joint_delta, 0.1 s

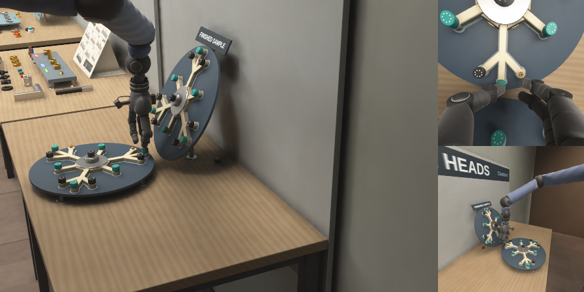R joints 78 62 -103 96 -63 -6 63, 702 -480 86, 4 6 -100, 49 87 7, 26, tips 0 -23 174, 15 26 178, -15 26 178. Torso joints 897. Base. Camera -594 -1781 822, 73 56 -39, 60 -80 -2

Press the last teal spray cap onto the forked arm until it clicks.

R493504504501517507493507t500492506i500500500m500500500 T498 B500500500
